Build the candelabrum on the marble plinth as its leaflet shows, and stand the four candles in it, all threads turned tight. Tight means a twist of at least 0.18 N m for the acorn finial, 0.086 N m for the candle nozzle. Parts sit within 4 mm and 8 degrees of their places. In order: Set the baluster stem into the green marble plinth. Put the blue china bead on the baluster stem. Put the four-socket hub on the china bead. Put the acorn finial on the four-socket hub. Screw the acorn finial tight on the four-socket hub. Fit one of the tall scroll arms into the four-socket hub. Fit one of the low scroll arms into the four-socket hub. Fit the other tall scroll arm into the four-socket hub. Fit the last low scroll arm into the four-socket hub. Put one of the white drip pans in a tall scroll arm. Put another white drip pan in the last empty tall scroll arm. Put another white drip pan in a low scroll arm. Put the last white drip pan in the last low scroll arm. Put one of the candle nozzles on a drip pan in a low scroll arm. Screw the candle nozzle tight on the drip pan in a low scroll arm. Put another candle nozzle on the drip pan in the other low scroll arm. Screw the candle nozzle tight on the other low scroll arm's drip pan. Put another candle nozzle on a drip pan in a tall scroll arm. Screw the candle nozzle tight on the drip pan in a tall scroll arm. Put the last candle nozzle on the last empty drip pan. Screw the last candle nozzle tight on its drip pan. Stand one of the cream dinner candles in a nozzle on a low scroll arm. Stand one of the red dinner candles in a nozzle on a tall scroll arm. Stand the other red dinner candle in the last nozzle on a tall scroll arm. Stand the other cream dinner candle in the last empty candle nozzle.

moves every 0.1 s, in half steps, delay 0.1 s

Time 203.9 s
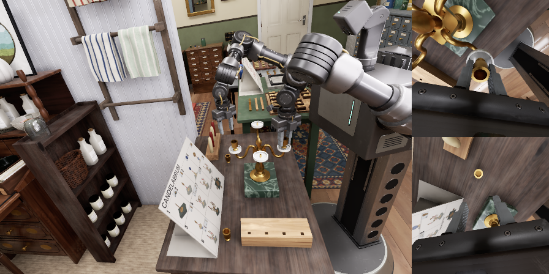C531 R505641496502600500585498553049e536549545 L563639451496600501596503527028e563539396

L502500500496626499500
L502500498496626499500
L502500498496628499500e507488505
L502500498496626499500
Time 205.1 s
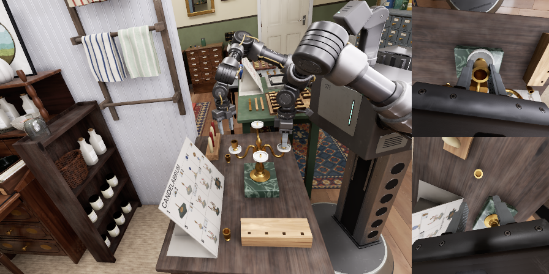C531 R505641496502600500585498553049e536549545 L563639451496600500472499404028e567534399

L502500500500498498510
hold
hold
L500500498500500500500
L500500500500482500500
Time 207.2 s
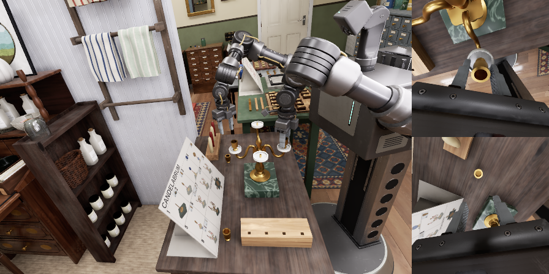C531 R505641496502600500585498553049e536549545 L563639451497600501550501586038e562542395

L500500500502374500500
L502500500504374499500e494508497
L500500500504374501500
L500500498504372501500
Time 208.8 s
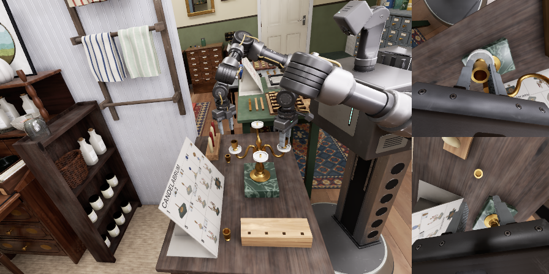C531 R505641496502600500585498553049e536549545 L564639451497600500429498429028e558548394

hold
L500500500500518500500
L500500500500548500500
L500500500498580500500
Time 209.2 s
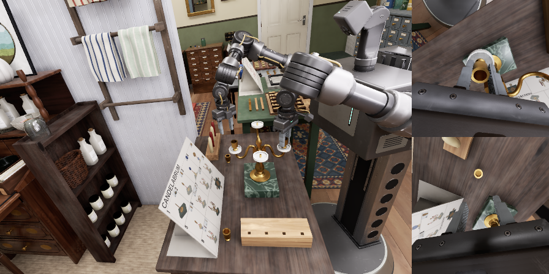C531 R505641496502600500585498553049e536549545 L564639451497600500424498435028e558548394

L500500500496606499500
L500500500496622501500e508486503
L502500500496626499500
L502500500496626499500
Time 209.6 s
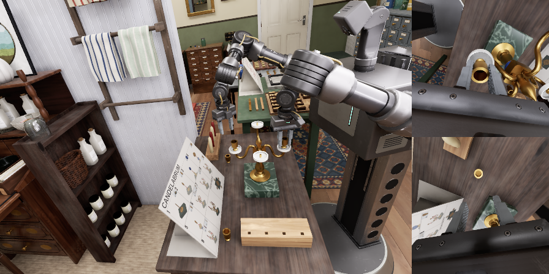C531 R505641496502600500585498553049e536549545 L563639451497600500400497503028e558547394

L502500500496628499500e508488503
L502500498496628499500
L502500500496628499500
L502500500496628499500
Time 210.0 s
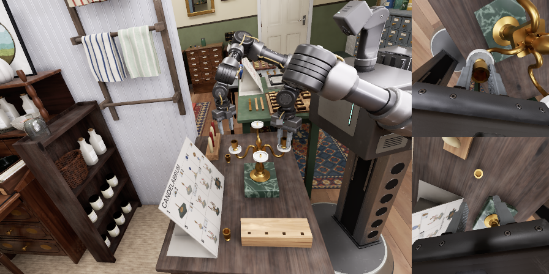C531 R505641496502600500585498553049e536549545 L563639451496600500438498579028e560544395

L504500499496628499500e508488503
L504500499496628499500
L504500499496628499500
L504500499494628499500e508488503
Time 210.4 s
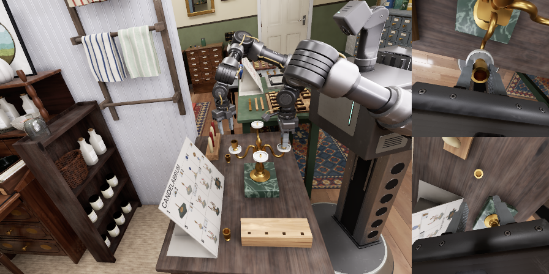C531 R505641496502600500585498553049e536549545 L563639451496600501522500598028e561542396

L504500499494628499500
L502500498494626499500
L502500498496626499500e508488503
L502500498496628499500
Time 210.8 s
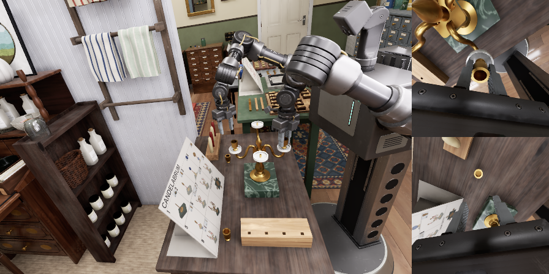C531 R505641496502600500585498553049e536549545 L563639451496600500589503546028e562540396

L502500498496630499500
L502500498494628499500
L502500498494628499500e511488506
L502500498496626499500
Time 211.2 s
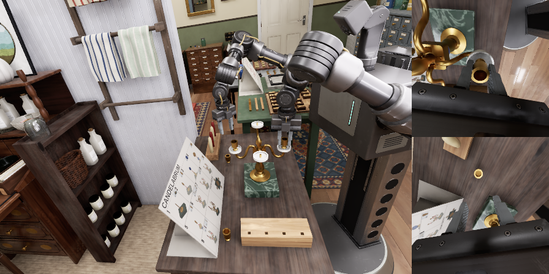C531 R505641496502600500585498553049e536549545 L563639451497600501596503471028e564538397

L500500500496628499500
L500500500496628499500
L500500500496628499500e511486508
L500500498496614501500
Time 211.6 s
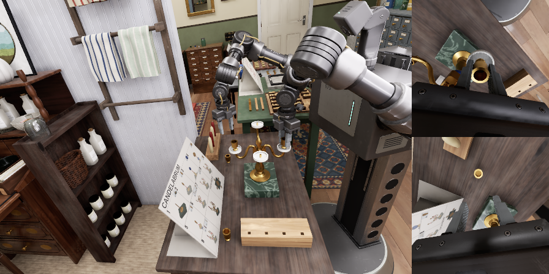C531 R505641496502600500585498553049e536549545 L564640451497600501528501404028e565537398

L500500500496594499500
L500500500498564500500
hold
L500500500500510500500
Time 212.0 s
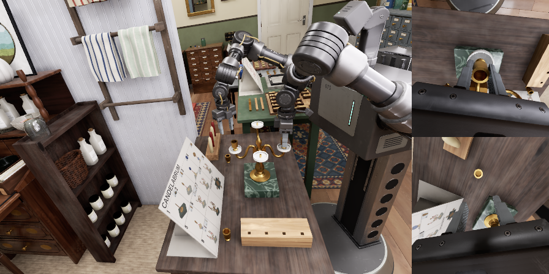C531 R505641496502600500585498553049e536549545 L564640451497600500471499404028e567535399

hold
hold
L500500500500498500510
hold
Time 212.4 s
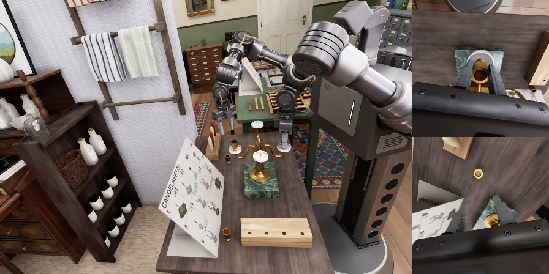C531 R505641496502600500585498553049e536549545 L564640451497600500470499405028e567535399

hold
hold
L500500500500496500500
L500500500502470500500
L500500500502436500500
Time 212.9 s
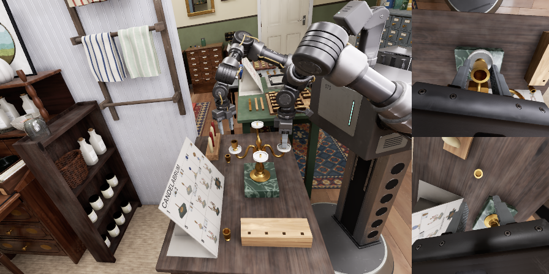C531 R505641496502600500585498553049e536549545 L563640451497600500471499404038e567535399

L500500498502404500500e494504497
L500500498502384500500
L502500500504374501500
L502500502504374501500
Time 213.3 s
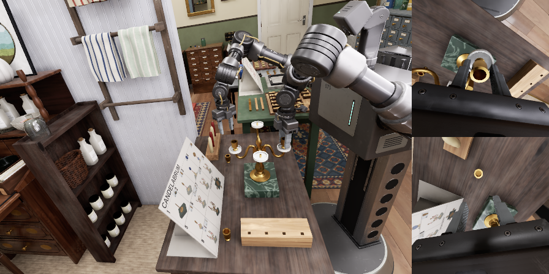C531 R505641496502600500585498553049e536549545 L563640451497600500518501402038e566536398

L500498500504374501500e493508493
L500500500504372499500
L500500500504372501500e495506495
L500500500504374501500
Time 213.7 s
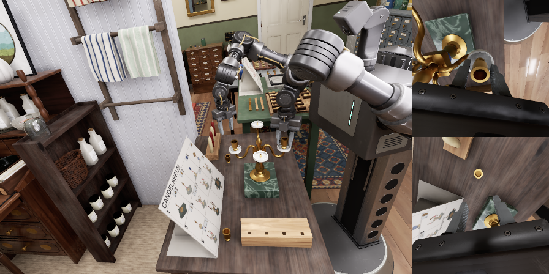C531 R505641496502600500585498553049e536549545 L564640451497600500592503461038e564538397

L500500500504374501500
L500500498504374501500e493510495
L500500500504372501500
L500498500504372501500
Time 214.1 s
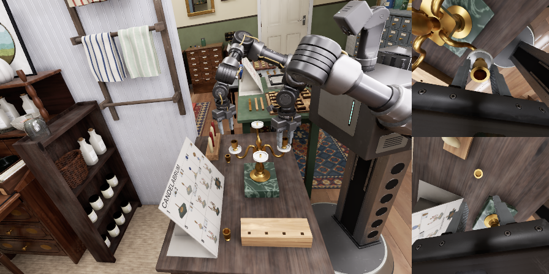C531 R505641496502600500585498553049e536549545 L564640451497600500589503545038e562540396

L502500500504372499500e494508497
L502500500504372499500
L500500498504372501500
L500500500504372501500
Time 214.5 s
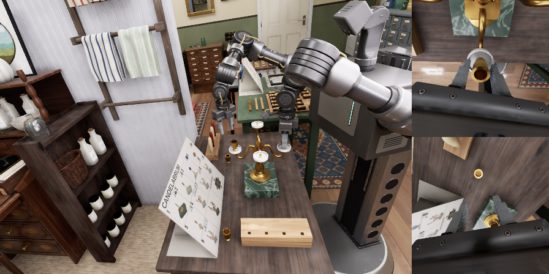C531 R505641496502600500585498553049e536549545 L564640451497600500521500598038e561542396

L500500500504372499500
L500500500504372499500e496508499
L500500500502374500500
L500500500502372500500
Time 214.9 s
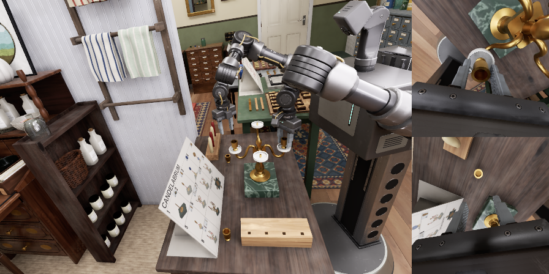C531 R505641496502600500585498553049e536549545 L564640451497600501438498579038e560545395

L502500500504372499500
L500500500504374499500e495510495
L500500498504372501500
L500500500504376501500
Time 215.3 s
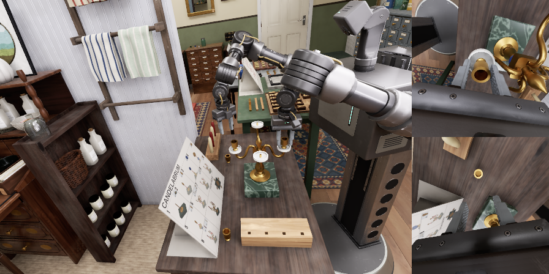C531 R505641496502600500585498553049e536549545 L564640451497600500400497502038e558547394

L502500500504396501500
L500500500502420498479
L500500500500454498500
L500500500500482500500
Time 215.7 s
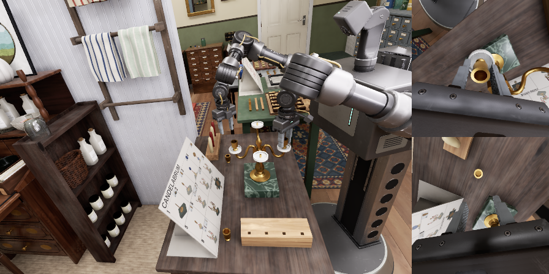C531 R505641496502600500585498553049e536549545 L564640451497600500424498435038e557549394

hold
L500498500500506500500
L500498500500532500500e504490501
L500500500498564500500
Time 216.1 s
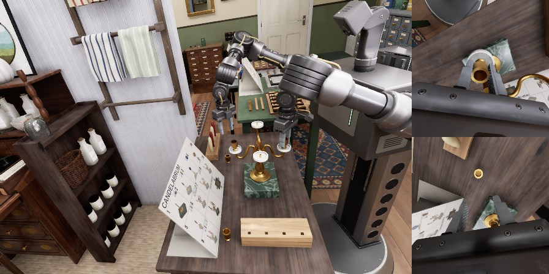C531 R505641496502600500585498553049e536549545 L564640451497600500429498430028e557549394

L500500500498596502500
L500500500498616502500
L500498500496624499500e508488501
L500498500496626499500
